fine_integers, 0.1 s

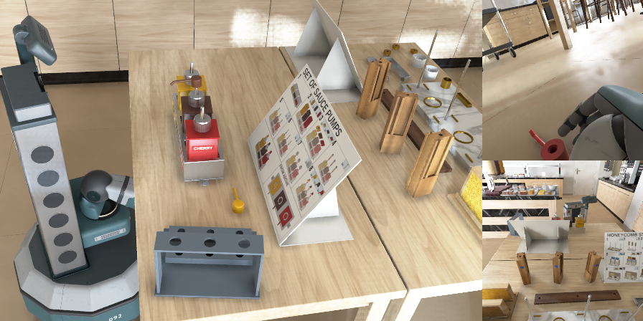R 726 -354 26, 85 15 -50, 18 -98 0, 27, tips 15 18 124, 15 76 125, 6 44 75. Base. Camera -168 -1331 1723, 40 66 -64, 88 -47 7
72604,-35411,2612,-26337,-2322,-15217,2723,1469,1753,12415,1523,7588,12537,610,4364,7459,0,0,0

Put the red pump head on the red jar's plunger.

72828,-35432,1601,-26343,-2314,-15229,2717,1482,1750,12417,1518,7591,12534,607,4357,7460,-1,0,0
